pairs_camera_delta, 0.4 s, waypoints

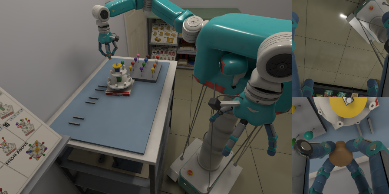R -210 -246 926, 4 76 64, -99 11 -7, 23, tips 0 -18 122, 19 0 122, 0 19 123, -18 0 122. L 240 94 415, 4 76 64, -70 -44 57, 126, tips 0 73 123, 73 0 123, 0 -73 123, -73 0 123. Base. Camera 1473, -4 -76 -64

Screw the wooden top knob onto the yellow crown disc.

R: position x=+29 y=+13 z=-30 rotation rx=-0.9 ry=-13.1 rz=-10.8 grip=-15 thumb thumb_x=+0 thumb_y=+28 thumb_z=-19 index index_x=-40 index_y=+0 index_z=-34 middle middle_x=+0 middle_y=-40 middle_z=-34 ring ring_x=+40 ring_y=+0 ring_z=-33 | L: position x=+0 y=+0 z=+0 thumb thumb_x=+0 thumb_y=+0 thumb_z=+0
